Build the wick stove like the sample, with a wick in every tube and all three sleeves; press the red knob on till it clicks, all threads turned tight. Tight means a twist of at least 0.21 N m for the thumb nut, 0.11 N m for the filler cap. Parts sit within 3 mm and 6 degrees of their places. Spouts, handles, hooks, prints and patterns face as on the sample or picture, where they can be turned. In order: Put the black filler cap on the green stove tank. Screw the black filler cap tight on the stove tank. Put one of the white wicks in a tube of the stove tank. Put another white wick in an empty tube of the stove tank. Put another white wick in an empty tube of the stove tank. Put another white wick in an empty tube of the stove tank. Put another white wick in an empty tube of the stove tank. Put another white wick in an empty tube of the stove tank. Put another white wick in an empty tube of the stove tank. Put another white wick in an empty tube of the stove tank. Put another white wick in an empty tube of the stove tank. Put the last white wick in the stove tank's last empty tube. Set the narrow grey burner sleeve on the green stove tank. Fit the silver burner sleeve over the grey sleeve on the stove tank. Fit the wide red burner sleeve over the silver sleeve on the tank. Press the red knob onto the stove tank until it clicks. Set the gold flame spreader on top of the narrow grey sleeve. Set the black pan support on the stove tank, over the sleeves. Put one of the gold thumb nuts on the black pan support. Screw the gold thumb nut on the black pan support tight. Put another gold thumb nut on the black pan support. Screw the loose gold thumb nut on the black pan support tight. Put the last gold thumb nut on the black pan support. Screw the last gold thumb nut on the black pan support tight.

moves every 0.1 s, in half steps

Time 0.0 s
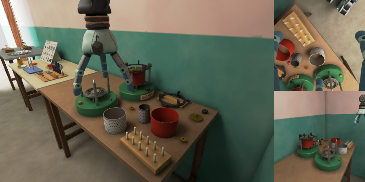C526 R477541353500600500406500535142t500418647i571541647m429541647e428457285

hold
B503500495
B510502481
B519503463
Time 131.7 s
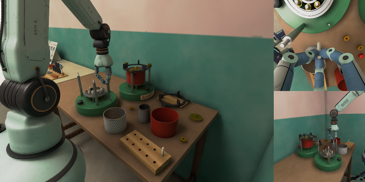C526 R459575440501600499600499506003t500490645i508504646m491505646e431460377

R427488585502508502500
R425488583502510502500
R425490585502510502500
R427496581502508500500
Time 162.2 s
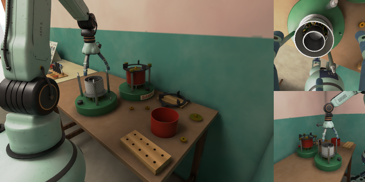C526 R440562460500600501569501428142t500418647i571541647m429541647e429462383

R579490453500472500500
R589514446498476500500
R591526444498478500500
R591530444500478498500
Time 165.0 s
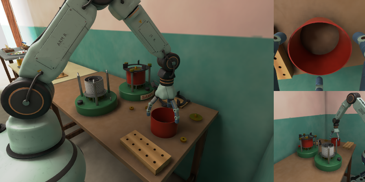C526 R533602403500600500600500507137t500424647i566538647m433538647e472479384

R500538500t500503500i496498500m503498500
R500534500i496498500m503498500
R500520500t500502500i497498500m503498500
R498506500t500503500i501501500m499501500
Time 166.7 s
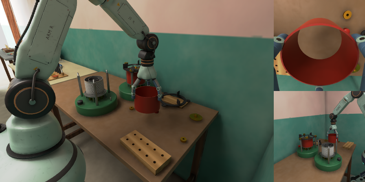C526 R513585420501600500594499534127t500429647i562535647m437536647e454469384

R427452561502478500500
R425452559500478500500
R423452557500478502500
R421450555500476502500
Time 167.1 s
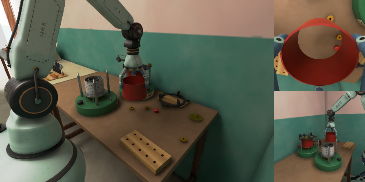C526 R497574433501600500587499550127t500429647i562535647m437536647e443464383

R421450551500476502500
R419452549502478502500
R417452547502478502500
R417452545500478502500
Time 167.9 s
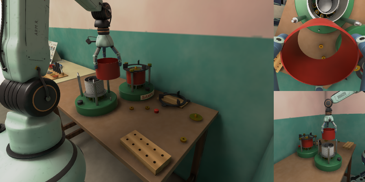C526 R458552454501600500564500577127t500429647i562535647m437536647e431460376

R413454535500476502500
R413462535502476502500
R415478533502474502500
R434514527500474500500
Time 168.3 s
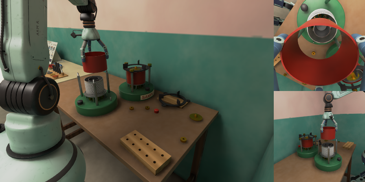C526 R439545461500600501548499588127t500429647i562535647m437536647e429460377

R458548519500474500500
R480560508500480502500i476485503
R494550502500488502500
R500528500500494500500
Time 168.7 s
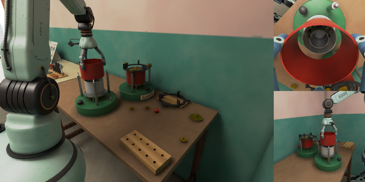C526 R435557463500600500536500593127t500429647i562535647m437536647e429462382

hold
hold
hold
R500512500
R500526500
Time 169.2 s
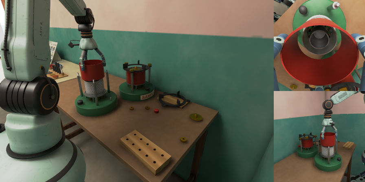C526 R435558463500600500536500593127t500429647i562535647m437536647e429462383

R500544500
R500558500
R500564500
R500566498
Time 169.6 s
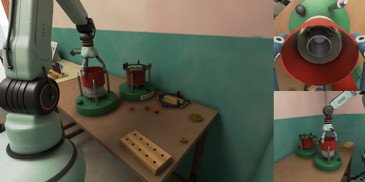C526 R435570463500600500536500593127t500429647i562535647m437536647e429464388

R500558498
R500548500
R500536500
R500526500
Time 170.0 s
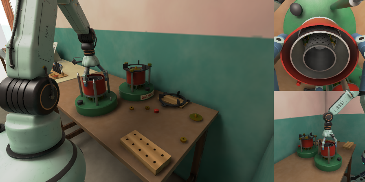C526 R435581463500600500536500593127t500429647i562535647m437536647e430466393

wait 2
R500502500
hold
Rt500512502i482489502m518489503
R500502500500498500500t500504501i494496502m506496502
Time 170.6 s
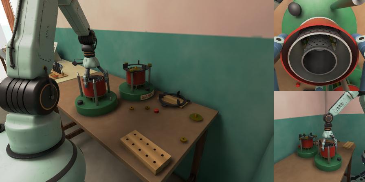C526 R435583463500600500536500593127t500429647i562535647m437536647e430467394

Rt500499500i501501500m499501500
R500500500t500497500i503502500m498502500
R500496500t500495500i504502500m496502500
R498478500t500491500i507504500m493504500
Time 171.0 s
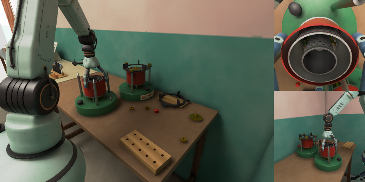C526 R435582463500600500535500594135t500425647i565537647m434538647e430467394

R498458500t500493500i505503500m496502500
R500454500500502500500t500497500
R502458500
R500476500
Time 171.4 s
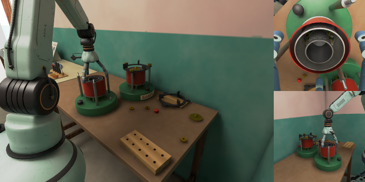C526 R435574463500600500536499593142t500419647i570540647m430540647e430464389

R500492500
hold
hold
R500486500500496500500t500511500i490495500m510495500
R500470500500492500500
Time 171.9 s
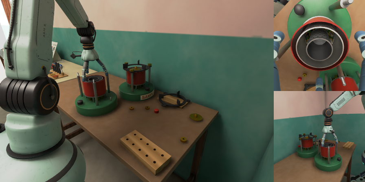C526 R435571463500600500535500594140t500422648i568539648m433539647e429464388

R504456498500488500500t500510499i492495499m509495499
R512450498500484500500t500506499i492495499m508495499
R524456496502480500500t500506499i491495499m509495499
R536472491502478500500t500505500i490495500m510494500
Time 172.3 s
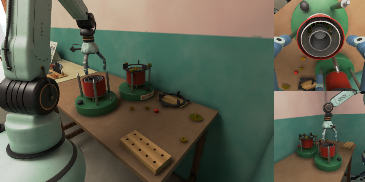C526 R438562462500600501524499597113t500434647i555532647m445532646e429462383

R550490487502478500500t500506500i490494500m511494500
R560506487502478500500t500507500i489494500m511494500
R566520487502480498500t500508500i490494500m510494500
R564526485502482498500t500508500i490494500m510494500
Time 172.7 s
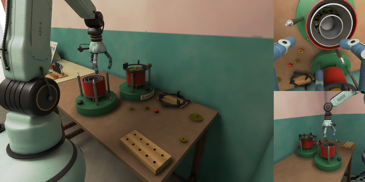C526 R450562460500600503508497600088t500442647i543525647m458525646e431462382

R562530485502484500500t500509500i490494500m510494500
R562530485502484500500t500509500i490494500m510494500
R564530487502484498500t500509500i490494500m509494500
R562530487502484498500t500512500i496497500m504497500
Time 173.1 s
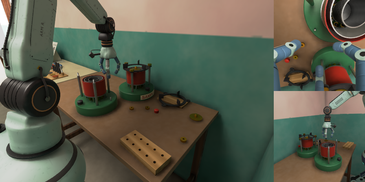C526 R464569456499600505495495600063t500453647i531518647m469518647e435463384

R562530485502482498500t500512500i496497500m504498500
R562530485502482500500t500512500
R564530485502484500500t500503499i493496498m507496498
R564530487502484500500t500504500i499500500m501500500
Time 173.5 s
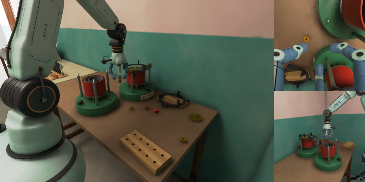C526 R477575453499600506482494598047t500467647i527515646m474515646e440465387

R562530485502484500500t500506498i493496498m506496498
R562530485502484498500t500503500i502501501m498501501
R562530487504482498500
R562528487502482500500
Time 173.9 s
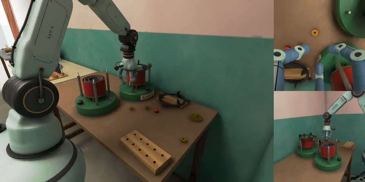C526 R491582450498600508469492595043t500470646i525514646m475514646e447469391

R564530485502484500500
R564530485502484500500
R562530485502484500500
R562530487502484500500
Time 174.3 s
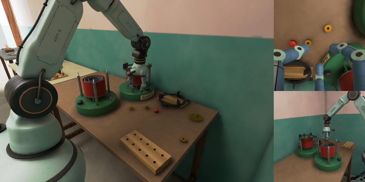C526 R505588447496600508458491590045t500469646i527515647m474515647e456474394

R562530487502484500500
R564530487502482500500
R562530487504482500500
R560534485502482500500
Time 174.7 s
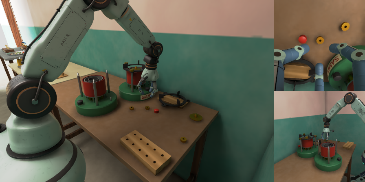C526 R518595444494599510446489583045t500469646i527515647m474515647e466481396

R554542487502482500500
R544552491502482500500
R530556493500484500500
R516554496500484498500
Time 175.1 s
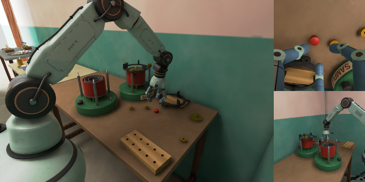C526 R528606442492599509436487575045t500469646i527515647m474515647e475490399

R508542498500488498500
R502528500500494498500
R500514500
R498506500500498500500
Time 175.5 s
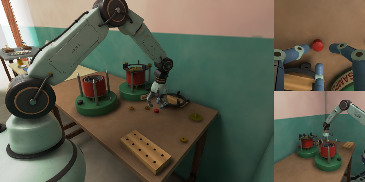C526 R529612442492599509431488571045t500469646i527515647m474515647e478494400

hold
R500500500
R500502500t500504500i495498500m504498500
R500516500
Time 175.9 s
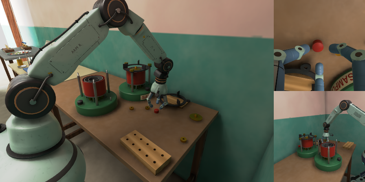C526 R529613442492599509430488571044t500470646i526515647m474515647e478494400

R500530500t500504500i495498500m504498500
R500538500t500504500i495497500m504498500
R500536500t500504500i496497500m504498500
R500522500t500504500i496497500m504497500
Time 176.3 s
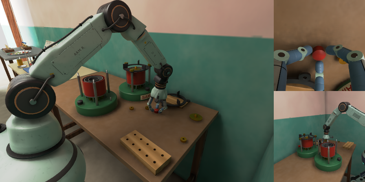C526 R529621441492599508430488571030t500476646i519511647m480512647e481498402

Rt500504500i495497500m504497500
R500500500t500504500i495497500m504497500
Rt500504500i498499500m502499500
Rt500505498i492495496m509496496
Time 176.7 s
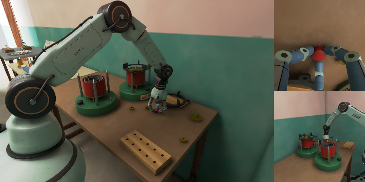C526 R529621442492599509431488571025t500479647i517510648m482510647e481499402

Rt500517491i477487485m523487485
Rt500527483i466480472m534480473
R500496500t500529482i464480470m535480471
R500476500500498500500t500528483
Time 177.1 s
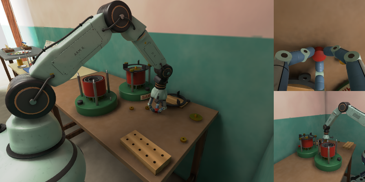C526 R529621442492599509431488571021t500481645i516508646m484510646e481498402

R496454500500496500500
R474444504500492500500m534479472
R448448509500488500500
R424456513500486500500
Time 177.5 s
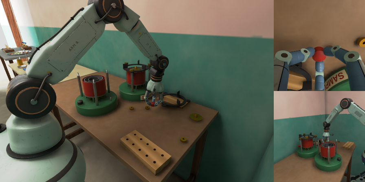C526 R521609443492599508426488566021t500481645i516508646m484510646e474490400

R410466514500486500500
R404470514500486502500
R402470516500488502500
R402470516500488502500
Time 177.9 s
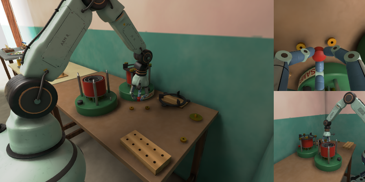C526 R500602446491599508420488558021t500481645i516508646m484510646e462480399

R402470516500486502500
R402470516500486500500
R402468516500486500500
R404470516500486502500
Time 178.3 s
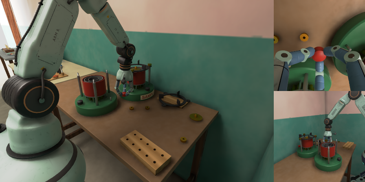C526 R479595450491599507414489549021t500481645i516508646m484510646e450472396

R406472516500488502500
R416484513500488502500
R428498511498488502500i464482471
R456518507498490502500
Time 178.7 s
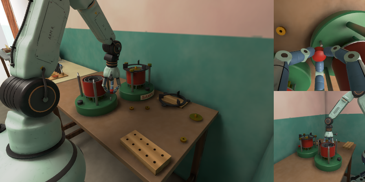C526 R462593452490599505410489542021t500481645i515509646m484510646e442469394

R480532504500492502500
R496526502
hold
hold
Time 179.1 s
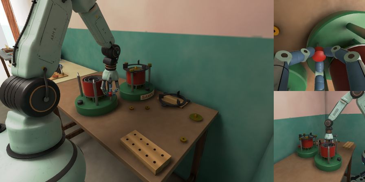C526 R461597453489599505409488540021t500481645i515509646m484510646e442470397

hold
R500506498t500535474i457476456m542475457
R500512498t500537472i456476452m544474453
R498516498
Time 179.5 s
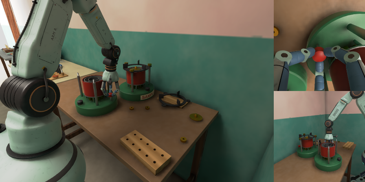C526 R461599452489599505409488540020t500482645i515509646m483510645e443471398

R498516498i456475451m544474452
R500516500
R500514500
R500514500
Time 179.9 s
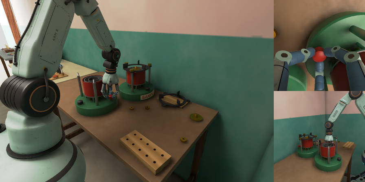C526 R460602452489599505409488539020t500482644i515509646m483510645e443472399

R500512500
R500512500
R500514500
R500518500
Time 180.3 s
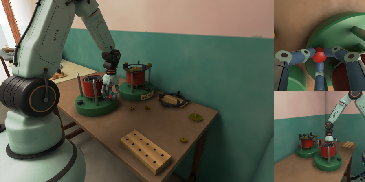C526 R460604452489599505409488539020t500483644i514510645m483510645e444473400

R500522500t500535474i456475453m544473453
R500524500t500535473i457474453m545474453
R500526500
R500526500
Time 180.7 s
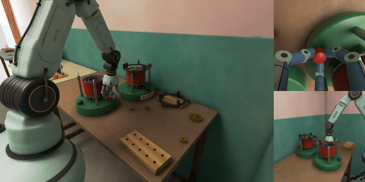C526 R460604452489599506409487540020t500484643i514510645m484510645e444473401

hold
hold
hold
R498512502t500532477
R498506502
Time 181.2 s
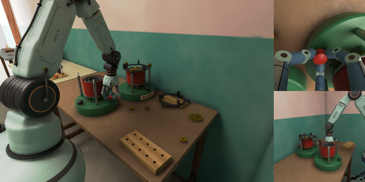C526 R461605452489599506409488540019t500485642i513512645m484511645e445474401

R498500502
R498494502
hold
Rt500534475
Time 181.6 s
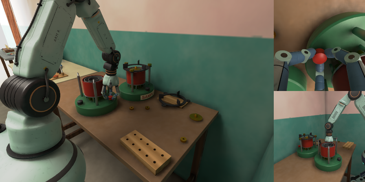C526 R461605452489599505409488539019t500484643i513511645m484510645e444474401

hold
hold
R498494500500498500500t500519489i474483481m528484481
Rt500499500i499500500m501500500
R500492500t500498500i501501500m499501500
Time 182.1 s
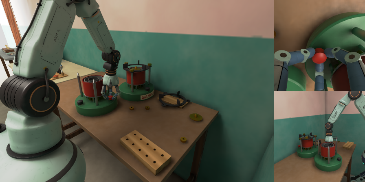C526 R460604452489599505409488539021t500482643i514511646m483510646e444473401

R500488500502502500500
R500470500502506500500i499500499
R502450500500512500500t500502499
R520448496498518500500i500500499m500500499
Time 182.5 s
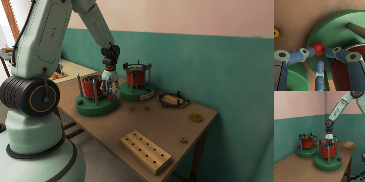C526 R461598452489599506411488543024t500481643i515512645m482511646e442470397

R542462489498522500500t500499502i504500501m498501501
R572484485498526498500t500497503i505500501
R596500478498530498500t500496503i505500501
R604510476498530498500t500497502m499500500
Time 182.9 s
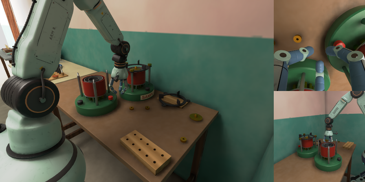C526 R478594448491599507422489562029t500478646i519512646m480512647e446470394

R608512476498530496500t500498501m499500500
R608512476498530496500t500498500
R606512476498530496500
R606512476496532496500t500499500
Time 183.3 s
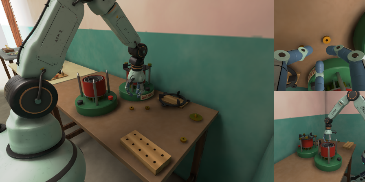C526 R501596443495600507438491578032t500476646i520512646m480512647e456474395

R606510476496530496500
R606510476498530496500
R606512476498530498500
R606512476498530498500
